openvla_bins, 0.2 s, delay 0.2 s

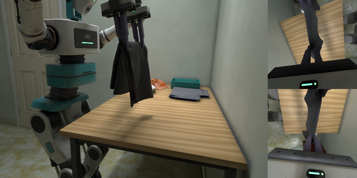R -38 -177 702, 15 98 14, 91 -8 -42, 10. L 30 -209 852, 15 98 14, -91 8 42, 13. Base. Camera 1120, 2 -98 -22

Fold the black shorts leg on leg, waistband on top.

129 125 127 126 130 121 10 129 125 127 126 129 122 14 128 128 128
